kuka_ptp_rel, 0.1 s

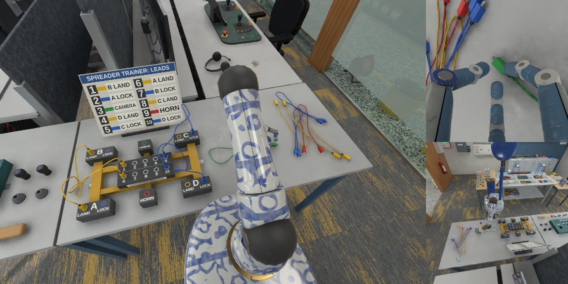R joints 0 56 -14 101 -53 42 -39, 473 -259 834, -17 -68 -71, 17 69 -70, 23, tips 0 -20 147, 17 9 147, -17 10 147. Torso joints 569. Base. Camera 11 134 1584, 56 -13 -81, -23 -97 0

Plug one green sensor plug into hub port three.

PTP_REL {A1 0.16, A2 0.69, A3 -0.22, A4 -0.22, A5 -0.25, A6 -0.53, A7 0.32}
GRIP(23.6)
